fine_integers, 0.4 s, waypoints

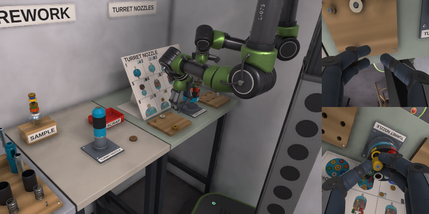R 348 -161 157, 0 0 -100, -28 96 0, 8, tips 0 -12 145, 12 13 147, -12 12 147. L 349 35 92, 0 0 -100, -48 -88 0, 15, tips 0 16 145, 12 -16 146, -12 -16 147. Base. Camera -11 961 602, 39 -80 -46, -88 -47 6
34784,-16123,15656,4448,-31068,62,767,0,-1228,14538,1152,1289,14661,-1152,1209,14700,34891,3531,9229,30447,-7734,-53,1508,0,1647,14504,1152,-1576,14648,-1152,-1568,14657,0,0,0

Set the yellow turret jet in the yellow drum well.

34946,-16104,14302,4446,-31112,-4,0,0,-790,14326,1151,923,14549,-1151,762,14559,34868,3485,9236,30412,-7832,-25,1529,0,1560,14498,1151,-1554,14662,-1151,-1515,14658,-48,3,6
